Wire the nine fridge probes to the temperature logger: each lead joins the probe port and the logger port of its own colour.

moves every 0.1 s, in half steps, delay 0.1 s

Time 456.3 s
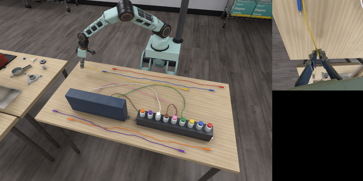C549 R389707501469595498506500400010e485597492

R561500425499464497500e535466496
R562500423499464497500e534470498
R562500423501464498500
R562500423501462498500
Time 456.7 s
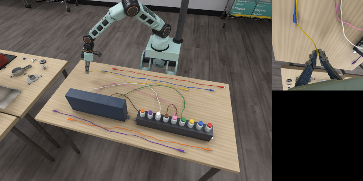C549 R403706484471595490533500405010e494590491

R560498424501464498500
R562500423501464498500
R562500423501464498500
R561500425498464499500
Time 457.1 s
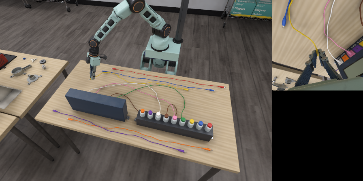C549 R417706468476596484558501418010e500585491

R561500425499464497500
R562500423501464498500
R562502423501464498500
R556506421500464500500
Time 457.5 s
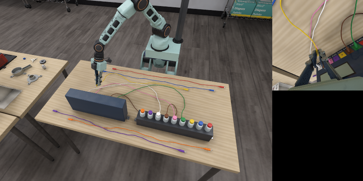C549 R430706451482596478578500437010e505582490

R549514417500464500500
R535524421500466500500
R518534430500466500500e481534469
R504536442498472499500
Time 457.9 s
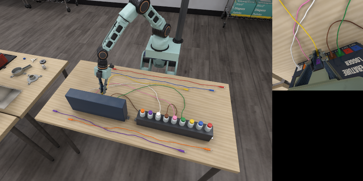C549 R440710433488596475592501460010e506585485

R496532459498480499500
R495520477498488499500
R497508491
hold
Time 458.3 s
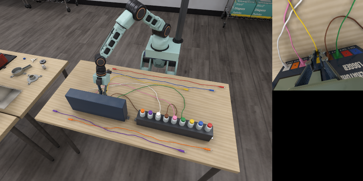C549 R439716426493596473596500473010e501592481

R499500502500500500500
hold
R500500500
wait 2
R498498493
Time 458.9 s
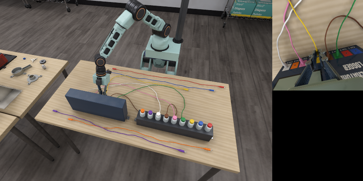C549 R439716426493596473596500473010e500592481

R495498484500502500500
R495498484
R495500488
R497500491
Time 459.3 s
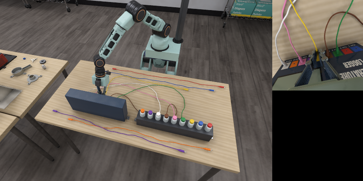C549 R438716423493596473596500472010e501593479

R499500491
R498498493499500502500
hold
hold
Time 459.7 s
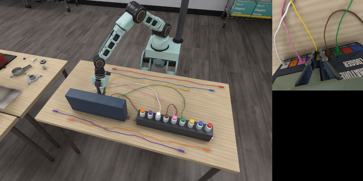C549 R438716422492596473596500472010e501594478

R497500489
R494500479
R493500475
R492500472
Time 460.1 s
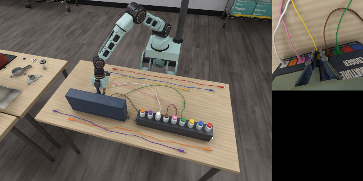C549 R437716420492596474596500472010e501595478

R493500475
R495498482
R497498491
R501498498
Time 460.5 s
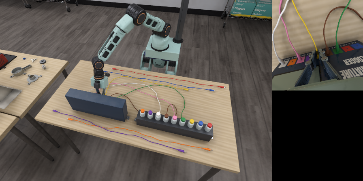C549 R437716419493596475596500472010e501597476

R501498503
R501498503
hold
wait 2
R501498503500500500511
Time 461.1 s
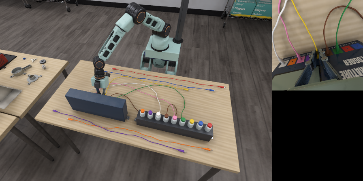C549 R437716420492596473596500472010e501595478

hold
hold
hold
R501490504
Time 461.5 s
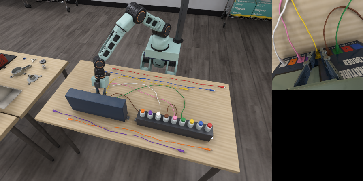C549 R437716420492596473596500472022e501595478

R505472512500496500500
R524460518500488500500
R552456521500482500500
R579466515500476500500
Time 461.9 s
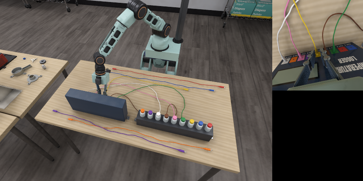C549 R441710423493596472598500478022e502591481

R596484507501474498500
R604498501501472498500
R609502499500472500500
R609502499500472500500e538474512
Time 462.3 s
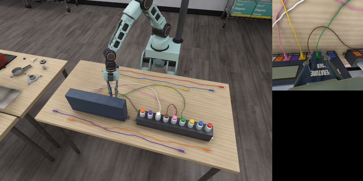C549 R462707424499596471600501498022e510581487

R605504500501472498500e535478509
R605504500501472498500
R607504500501472498500
R609502501501472498500
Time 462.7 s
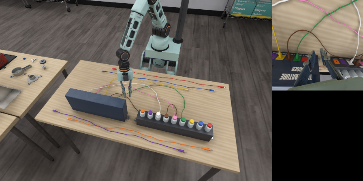C549 R486707424505596471598501519022e518575490

R607502500501474498500
R607504500500474500500
R605504500498472499500
R609504501499472497500
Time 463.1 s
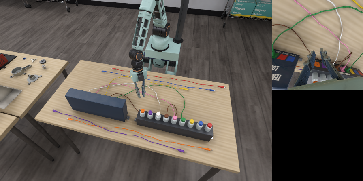C549 R509708424510596473592501538022e524572492

R609502501501472498500
R605502500501472498500
R605502500501472498500
R605502500501474498500
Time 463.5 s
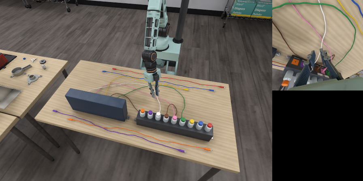C549 R533709424517595475582500557022e530571492

R607502500500474500500
R606504504498472499500
R606502508499472497500
R600502523501474498500e535498496
